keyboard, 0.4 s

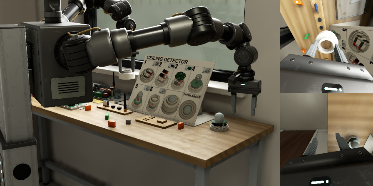R 382 400 1399, 0 100 0, -85 0 52, 60. L -66 315 1850, 0 100 0, 92 0 40, 53. Base. Camera 526, 0 23 97, 100 1 0

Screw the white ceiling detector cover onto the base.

L> e1 x9 B 23 -3 -13.2
